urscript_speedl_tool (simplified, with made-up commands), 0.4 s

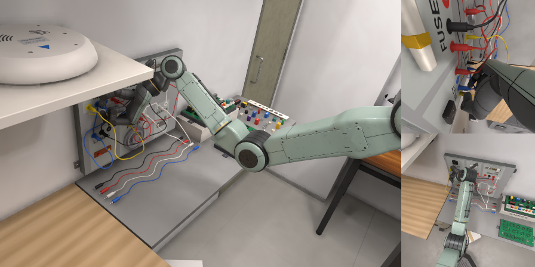R -248 501 819, -96 6 -29, 8 100 -5, 5, tips 22 39 128, 24 73 130, 8 53 87, -13 48 77. Base. Camera 790, 7 55 83, 99 -13 0

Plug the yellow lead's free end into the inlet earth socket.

speedl(in_tool([-0.127, 0.019, -0.153, 0.06, -0.29, -0.87]), a=5)
rq_move(235)
set_thumb([0.000, 0.000, 0.000])
set_index([0.000, 0.000, 0.000])
set_middle([0.000, 0.000, 0.004])
set_ring([0.000, 0.000, 0.002])
set_base([0.001, 0.000, -0.002])
